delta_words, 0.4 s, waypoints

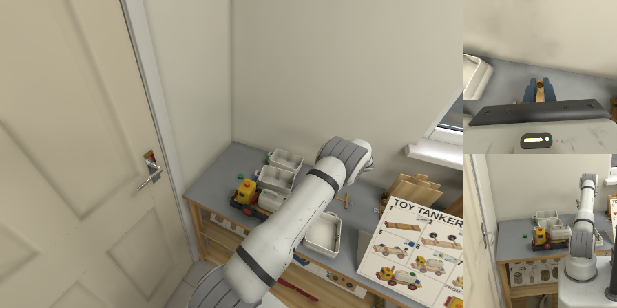R 535 675 718, 15 76 63, 97 -1 -23, 14. Base. Head -51 39. Camera 1534, 0 63 78, 100 0 0

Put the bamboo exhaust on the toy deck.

R up 14 tipaway 0 close 7 B500500500 E499500
